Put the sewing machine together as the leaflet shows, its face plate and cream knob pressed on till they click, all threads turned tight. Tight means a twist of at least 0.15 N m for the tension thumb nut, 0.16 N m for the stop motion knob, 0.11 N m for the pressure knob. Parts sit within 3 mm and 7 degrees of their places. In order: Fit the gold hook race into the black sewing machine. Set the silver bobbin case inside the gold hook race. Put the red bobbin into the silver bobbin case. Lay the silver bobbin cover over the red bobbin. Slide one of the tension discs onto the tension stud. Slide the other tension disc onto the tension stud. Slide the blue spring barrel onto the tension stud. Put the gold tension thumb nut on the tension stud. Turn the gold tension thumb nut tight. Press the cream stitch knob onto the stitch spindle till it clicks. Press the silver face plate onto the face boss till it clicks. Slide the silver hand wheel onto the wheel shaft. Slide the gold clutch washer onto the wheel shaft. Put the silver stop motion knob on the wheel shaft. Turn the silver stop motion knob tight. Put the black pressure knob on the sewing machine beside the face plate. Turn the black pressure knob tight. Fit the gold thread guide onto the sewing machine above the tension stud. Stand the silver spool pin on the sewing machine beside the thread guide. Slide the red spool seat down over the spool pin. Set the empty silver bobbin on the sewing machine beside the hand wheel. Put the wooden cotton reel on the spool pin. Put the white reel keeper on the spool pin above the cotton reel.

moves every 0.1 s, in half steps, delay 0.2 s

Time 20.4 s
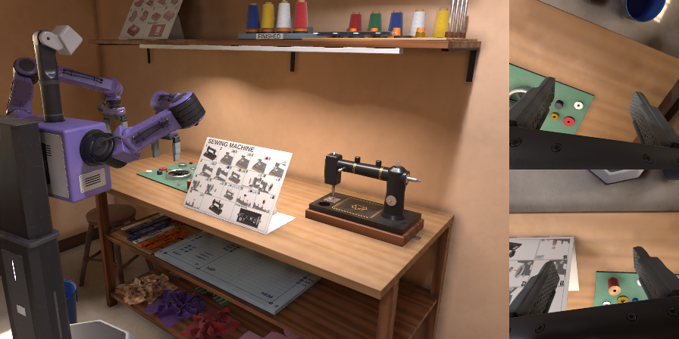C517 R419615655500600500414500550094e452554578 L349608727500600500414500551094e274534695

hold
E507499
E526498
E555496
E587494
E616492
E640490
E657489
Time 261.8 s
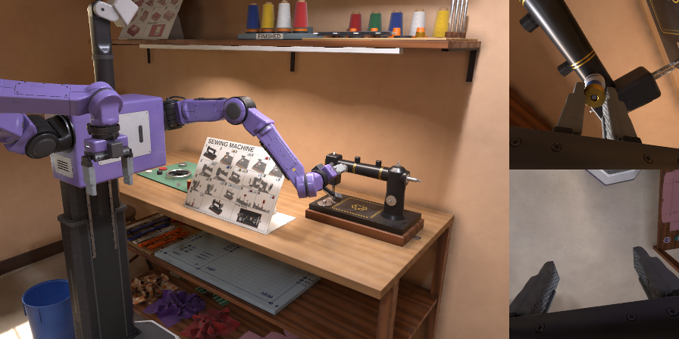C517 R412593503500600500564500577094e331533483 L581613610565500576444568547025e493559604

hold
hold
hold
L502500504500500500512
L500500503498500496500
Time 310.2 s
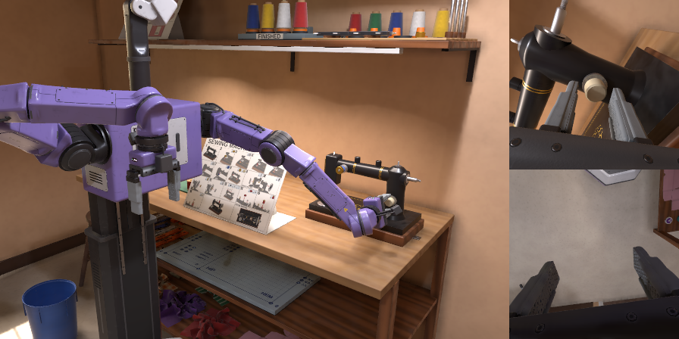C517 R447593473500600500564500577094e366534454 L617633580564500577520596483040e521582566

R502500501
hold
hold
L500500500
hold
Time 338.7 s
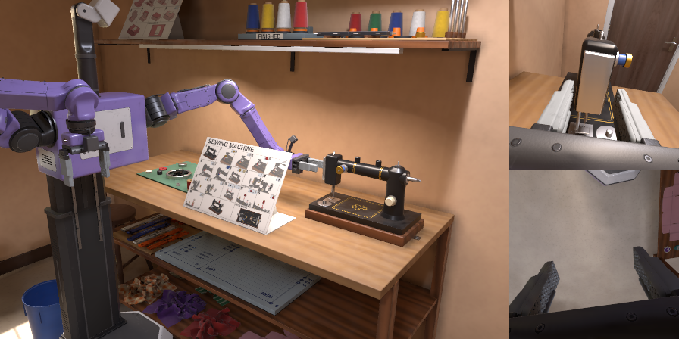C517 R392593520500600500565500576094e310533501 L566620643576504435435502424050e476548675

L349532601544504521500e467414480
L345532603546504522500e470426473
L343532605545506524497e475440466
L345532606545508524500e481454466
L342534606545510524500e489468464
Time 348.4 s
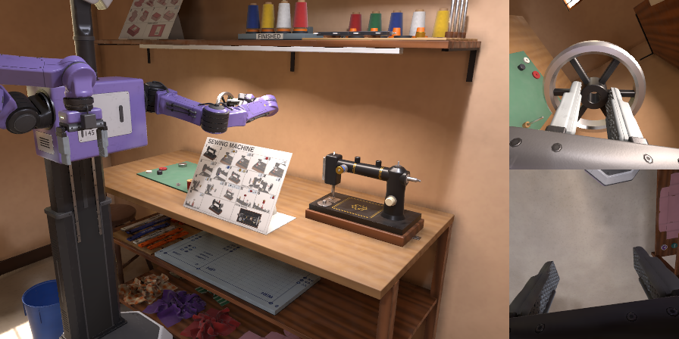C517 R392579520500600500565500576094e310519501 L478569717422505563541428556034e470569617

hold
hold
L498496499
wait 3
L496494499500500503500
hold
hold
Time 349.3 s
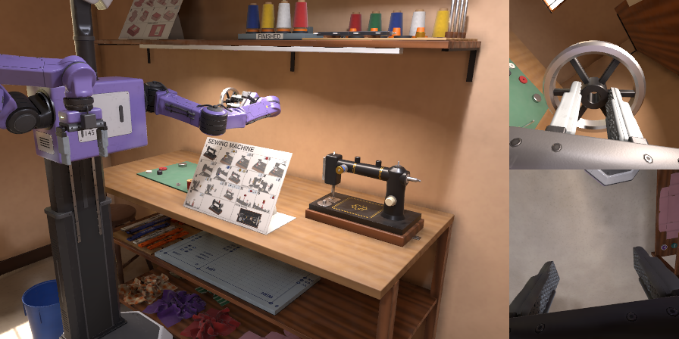C517 R392579520500600500565500576094e310519501 L480567717424500565546429553034e469570616

hold
hold
B503500500
B507500500
B513500500
B519500500
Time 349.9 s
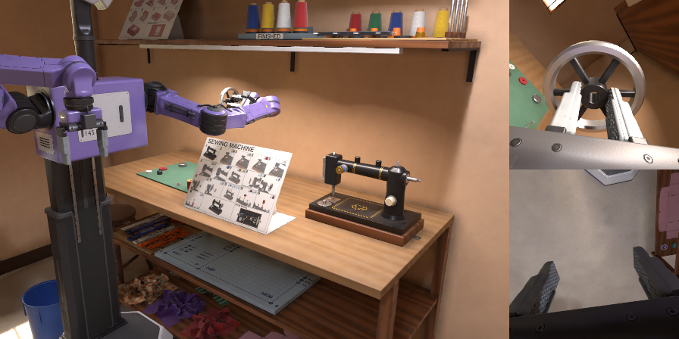C517 R393579520500600500565500576094e311519500 L481566716424499565546430554034e470570615

B524500500
B529500500
B534500500
B539500500
B544500500
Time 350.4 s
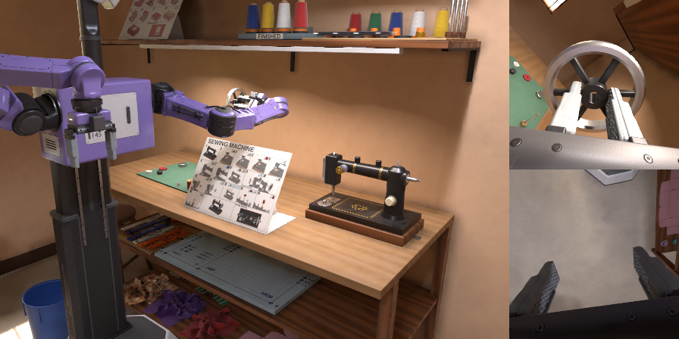C517 R403579511500600500565500576094e321519492 L491566708424499565547430554034e480570607

B549500501
B553500501
B556500500
B560500500
B564500500
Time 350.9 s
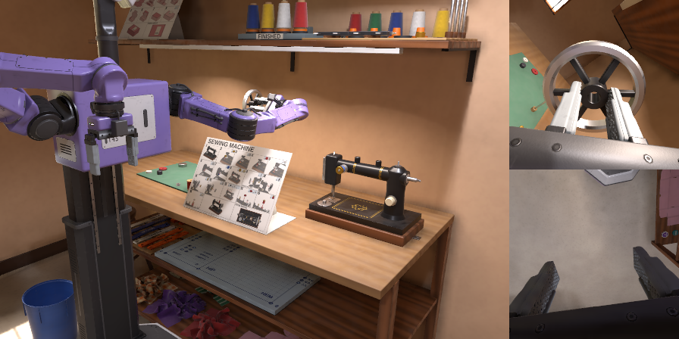C517 R422579494500600500565500576094e340519475 L510566691424499565546430554034e499570590

B567500500
B570500500
B572500500
B574500500
B575500500
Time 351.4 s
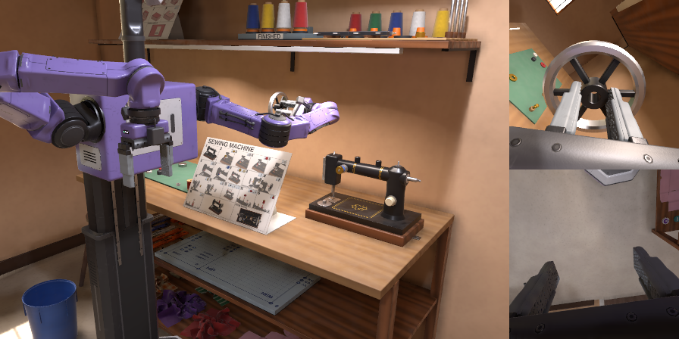C517 R449579472500600500565500576094e367519452 L537566668424499565546430554034e526570567

B577500501
B578500501
B579500500
B579500500
B579500500
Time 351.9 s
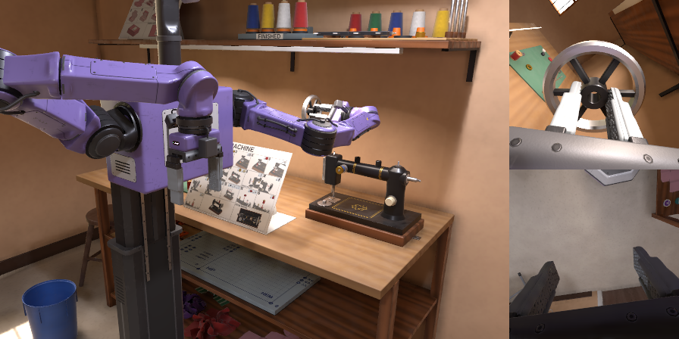C517 R479579446500600500565500576094e398519426 L567566643424499565546430554034e556570542

B578500500
B576500500
B575500500
B574500500
B572500500
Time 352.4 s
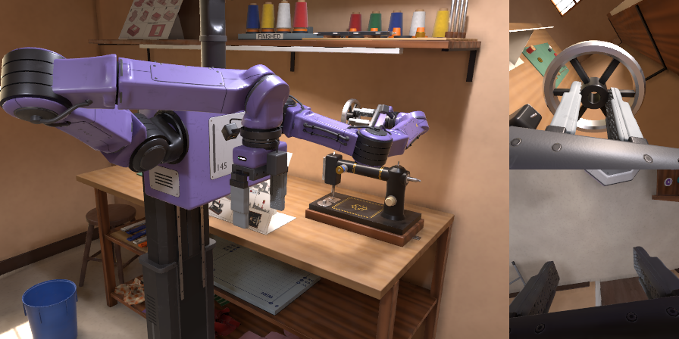C517 R510579420500600500565500576094e428519400 L598566617424499565546430554034e587570516

B569500501
B566500501
B562500500
B559500500
B555500500
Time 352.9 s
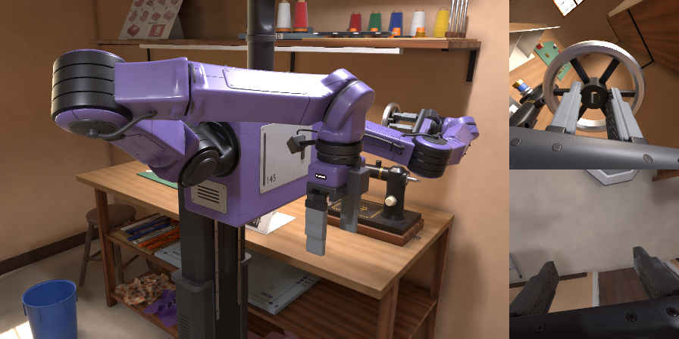C517 R537579397500600500565500576094e455519377 L625566594424499565546430554034e613570493

B552500500
B547500500
B543500500
B537500500
B533500500
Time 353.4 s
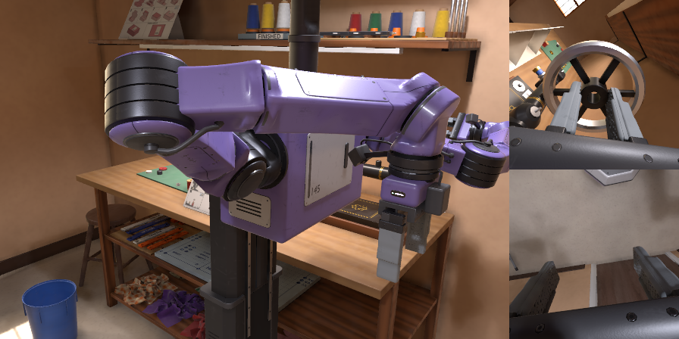C517 R557579380500600500565500576094e475519360 L645566577424499565546430554034e633570476

B527500500
B522500500
B517500500
B512500500
B506500500
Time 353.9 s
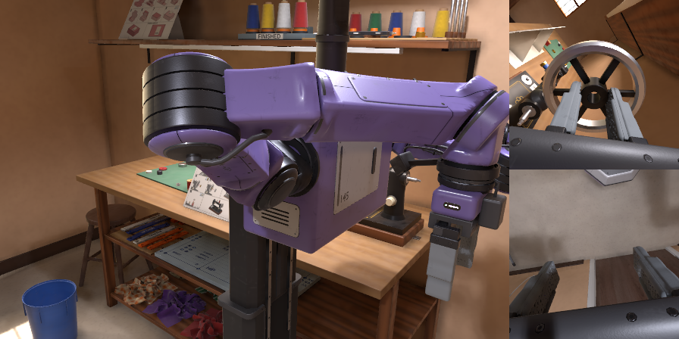C517 R567579371500600500565500576094e485519352 L655566568424499565546430554034e644570467

hold
hold
hold
hold
hold
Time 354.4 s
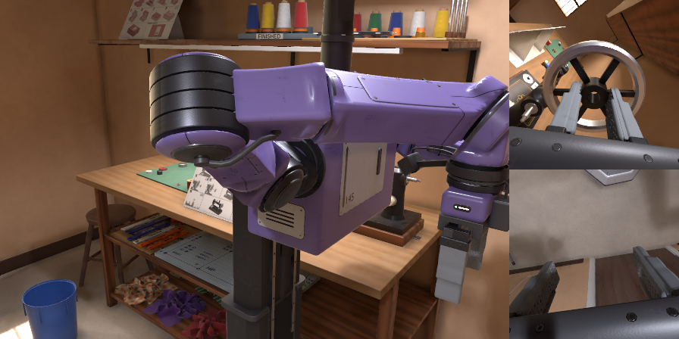C517 R568579371500600500565500576094e486519351 L655566568424499565546430554034e645570466

L498510499
L494528501
L491560506
L488588509e494538508
L487612510e493546512
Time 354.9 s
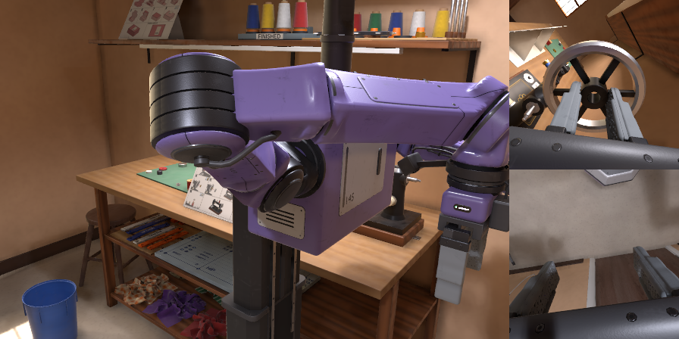C517 R568579370500600500565500576094e486519351 L655570568424499565546429554034e644571467

L484626511e492552517
L484632511e491554521
L482632511e492554524
L480628513e492552527
L478618516501500498500e491548528
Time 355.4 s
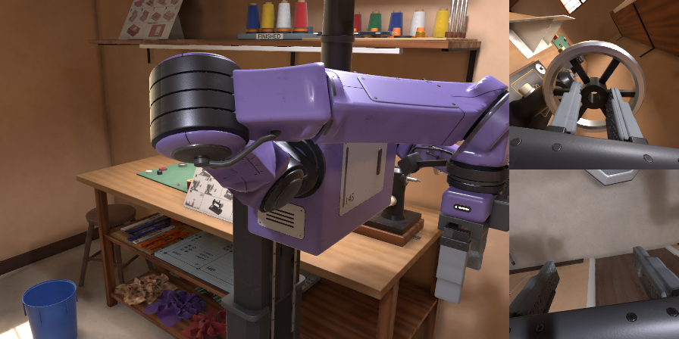C517 R568579370500600500565500576094e486519351 L653594570424499565547429553034e643581470

L471592521e493540525
L469564524e493532520
L470534523e493522512
L477512517e495514506
Le498506503
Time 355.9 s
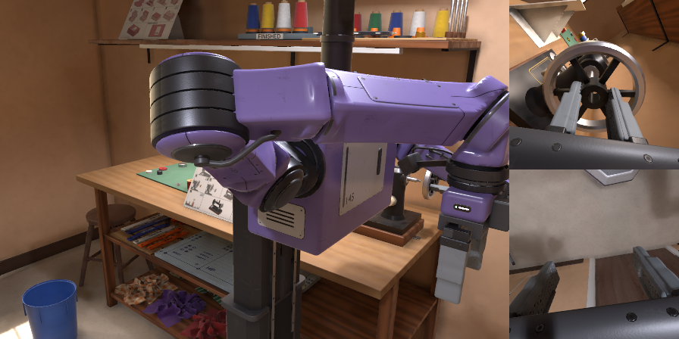C517 R568579370500600500565500576094e486519351 L648612574424499565546429553034e642588474

hold
L496496499
hold
hold
hold
hold
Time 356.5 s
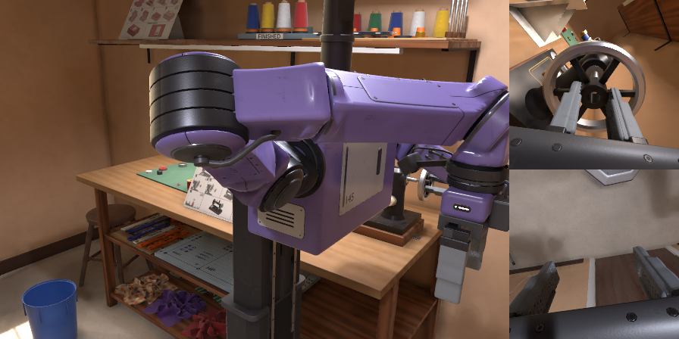C517 R568579370500600500565500576094e486519351 L646613575424500565546429553034e641589474

L496496502
L494496505500500500500
L492494507
L490494507
L491494506
L491496506
L491496506
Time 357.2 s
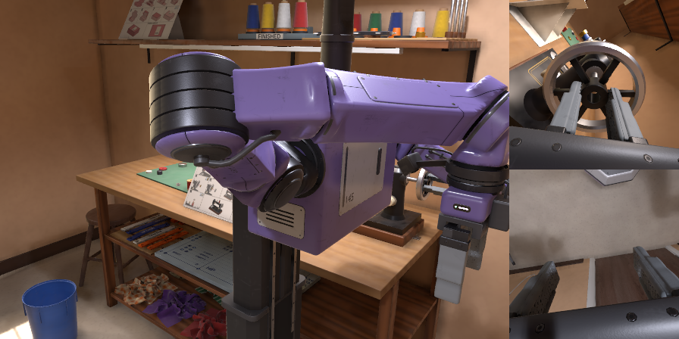C517 R568579370500600500565500576094e486519351 L645613577424500565545429554034e641589474

L491496506
L490496507
L488496509
L487496508
L487496508
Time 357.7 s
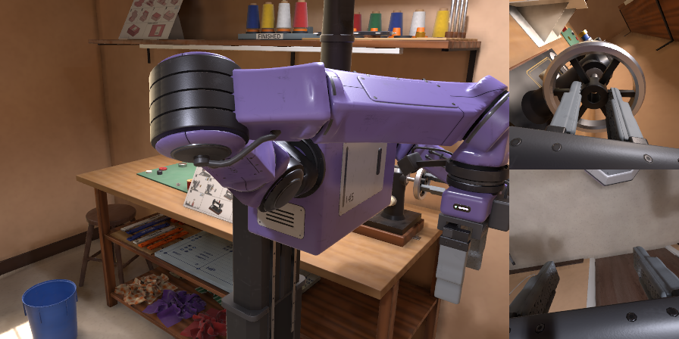C517 R568579370500600500565500576094e486519351 L644613578424500565545429554034e641589475

L487496508
L488496509
L487496510e496510505
L487496510e495510504
L486496509e495510504
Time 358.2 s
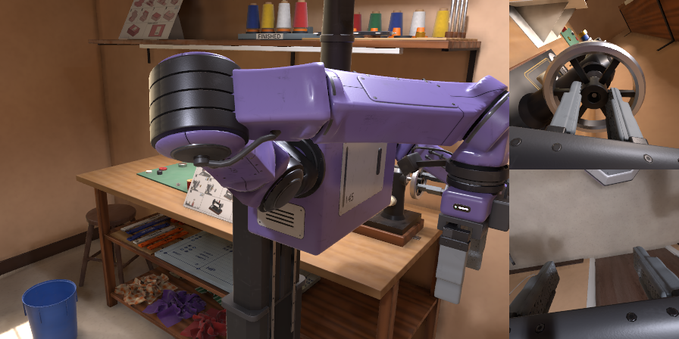C517 R568579370500600500565500576094e486519351 L641613580424500565545429554034e641590475

L487496508e496508502
L487496508
L487496508
L487496508
L486496509
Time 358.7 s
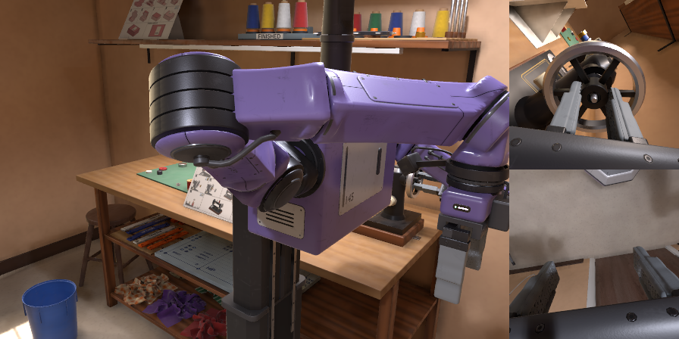C517 R568579370500600500565500576094e486519351 L639613582424500565545429554034e640591476

L488496509
L490496507
L494496505
hold
L497496500
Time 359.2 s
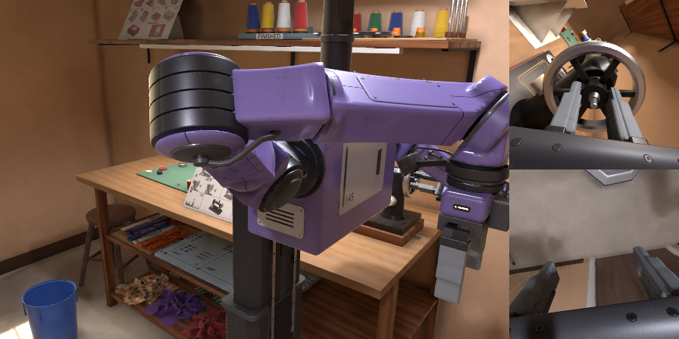C517 R568579370500600500565500576094e486519351 L637613584424500565545429554034e640592476

hold
hold
L498498499500500500511
hold
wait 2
L502502497
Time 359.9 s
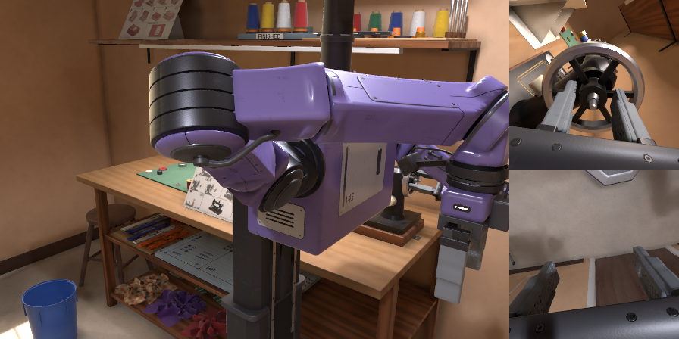C517 R568579370500600500565500576094e486519351 L637613584424500565545429554045e640592476

L509502492
L523500480
L535500467
L542500451492494497500e510474487
L536500437483488492500
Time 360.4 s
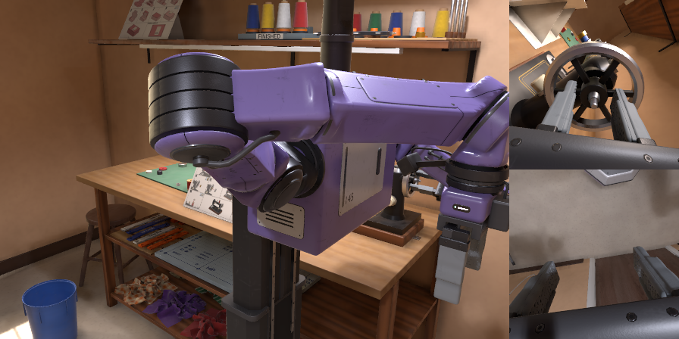C517 R568579370500600500565500576094e486519351 L639613581424500565545429554045e641591475

L521500423470478487500
L503498410457468480500
L489496402447462474506
L484496395440460470500e531376483
L482496391437460464500e524368488
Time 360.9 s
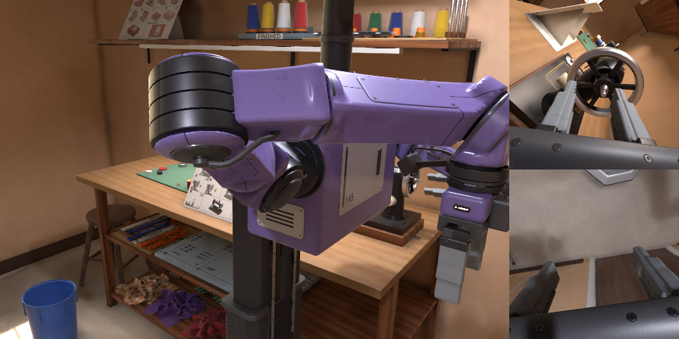C517 R568579370500600500565500576094e486519351 L643613568417516554533436569047e645577471

L483496390435460463500e514372491
L482496391436462459500
L483494394439464458500
L472492421449466454503
L455492461466468449500e494410511
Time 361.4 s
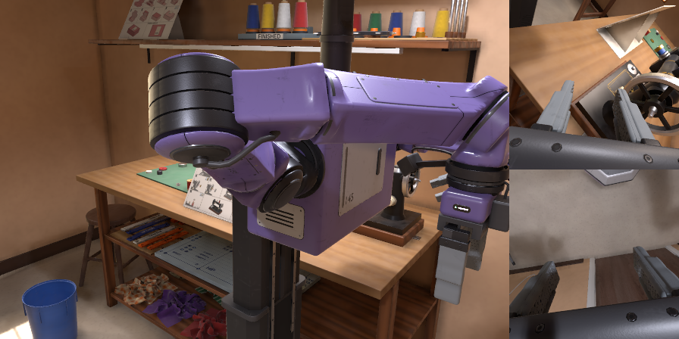C517 R568579370500600500565500576094e486519351 L640612548416551518500467594051e648552469

L430490520488466446500e501442518
L406490574511464443500e513474535
L387488615524460443500e530490566
L378486638531458443500e542496600
L373484647532454441500e546486641
